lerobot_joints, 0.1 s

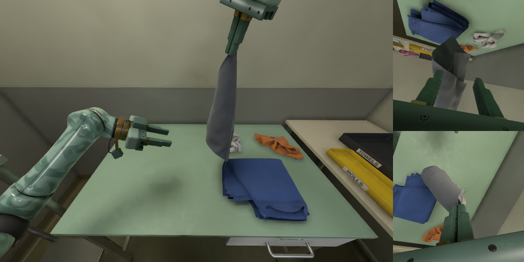R joints 139 16 -99 59 159 -117 136, 543 -89 1348, 26 16 -95, 73 61 30, 2. L joints 46 40 -27 114 109 -79 -4, 496 105 1091, 28 -83 -48, 95 31 3, 51. Torso joints 339. Base. Head 0 38. Camera 152 0 1388, 79 0 -62, 0 -100 0
{"right_j1.pos": 138.7, "right_j2.pos": 15.5, "right_j3.pos": -99.0, "right_j4.pos": 59.0, "right_j5.pos": 159.2, "right_j6.pos": -117.3, "right_j7.pos": 135.8, "right_grip.pos": 2, "left_j1.pos": 46.1, "left_j2.pos": 39.9, "left_j3.pos": -26.9, "left_j4.pos": 114.0, "left_j5.pos": 109.4, "left_j6.pos": -79.2, "left_j7.pos": -3.9, "left_grip.pos": 46, "t1.pos": 339.4, "forward.pos": 0.0, "left.pos": 0.0, "turn_left.pos": 0.0, "pan.pos": 0.0, "tilt.pos": 38.0}

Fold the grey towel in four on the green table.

{"right_j1.pos": 138.6, "right_j2.pos": 15.6, "right_j3.pos": -99.1, "right_j4.pos": 59.1, "right_j5.pos": 159.1, "right_j6.pos": -117.2, "right_j7.pos": 135.9, "right_grip.pos": 3, "left_j1.pos": 37.6, "left_j2.pos": 36.3, "left_j3.pos": -23.8, "left_j4.pos": 117.7, "left_j5.pos": 100.1, "left_j6.pos": -72.9, "left_j7.pos": -5.2, "left_grip.pos": 49, "t1.pos": 339.8, "forward.pos": 0.0, "left.pos": 0.0, "turn_left.pos": 0.0, "pan.pos": 0.0, "tilt.pos": 38.0}
